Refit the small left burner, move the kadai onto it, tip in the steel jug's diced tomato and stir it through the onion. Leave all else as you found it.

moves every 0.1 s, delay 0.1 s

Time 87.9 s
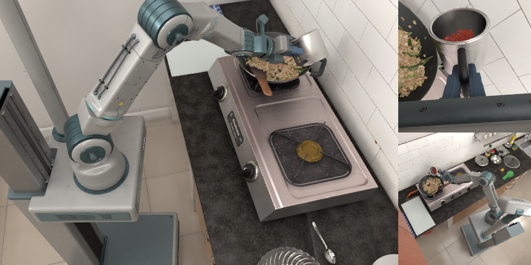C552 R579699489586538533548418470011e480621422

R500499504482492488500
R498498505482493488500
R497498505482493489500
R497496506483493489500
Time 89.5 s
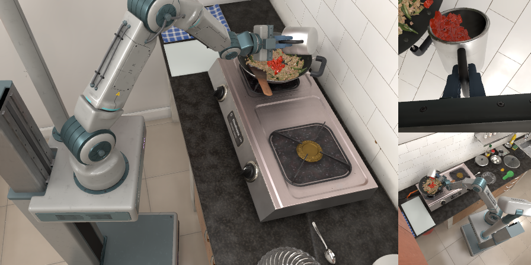C552 R571695500592520535494421561010e471623438

R489497509487497492500
R488497509486497492500
R488497509485498491500
R487497511485498490500
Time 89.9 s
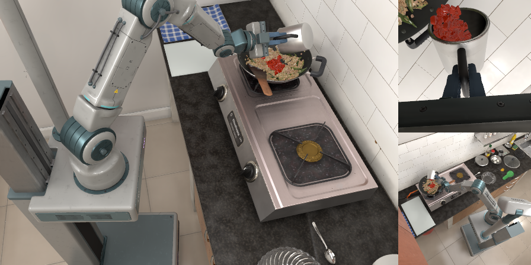C552 R567694504592516535483437576010e467623442

R487498511485497491500
R488498509486497492500e486502513
R492499505492498495500e489501511
Re495501505
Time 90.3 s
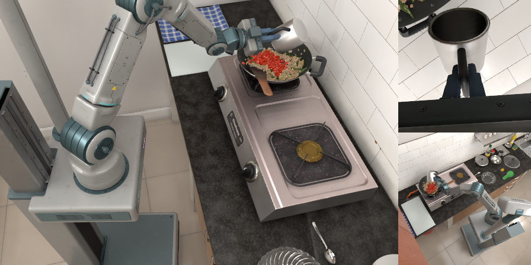C552 R562693508592513536473454585010e462624447

R500500500500500499500
hold
hold
hold
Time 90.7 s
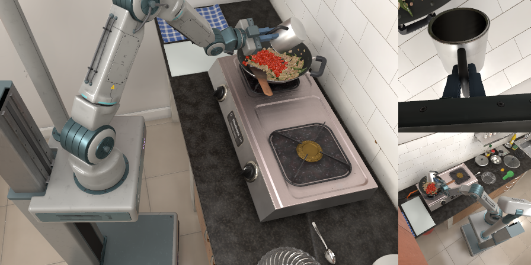C552 R562694508592512536473455585010e461624448

R500499499
R504500496506501502500
R513501487519504510500e505499496
R521503479530506516500
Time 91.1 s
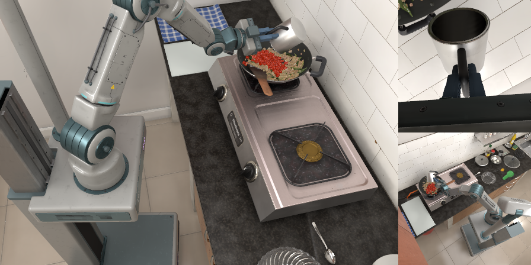C552 R563694507592513536476448582010e463624447

R524503476535507517500
R524504476536508518500e525498473
R522504478536508518500e523498471
R518504480535509518500e519498474
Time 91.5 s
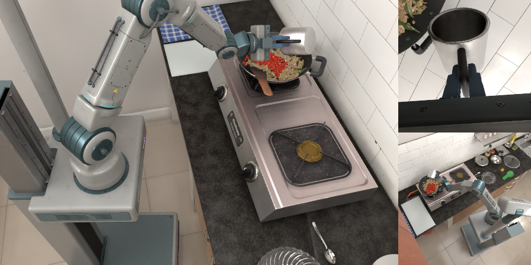C552 R573696497591523534505412547010e472623437

R513505483534510519500
R509504485534511519500
R506503487534512518500
R503501490533513518500
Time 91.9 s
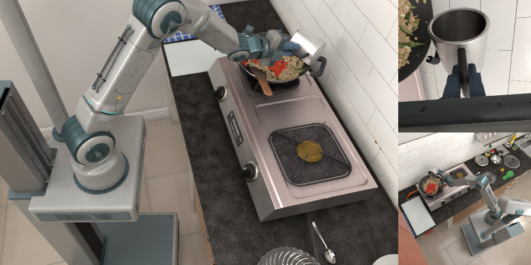C552 R579698490588534533539409490010e477622427

R500499493533514518500
R496496491531515516500
R491494483527517512500
R486494473522519506500
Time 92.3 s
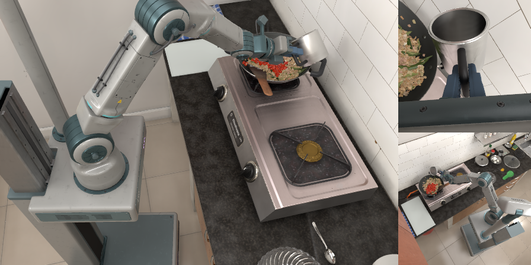C552 R577697485586542530551436443010e477619421

R479495461516522501500
R475497451511524497500
R473499447509525496500
R472502447509525496500
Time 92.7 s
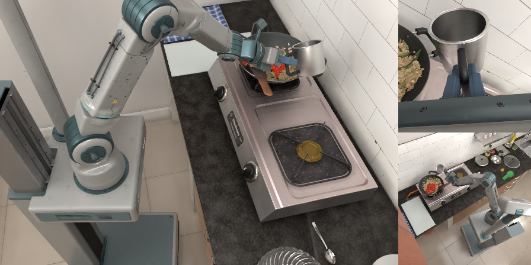C552 R569696469592538510530449420010e470613418

R471504447508525496500
R469507448508525496500
R468510451508525495500
R466514453508525495500
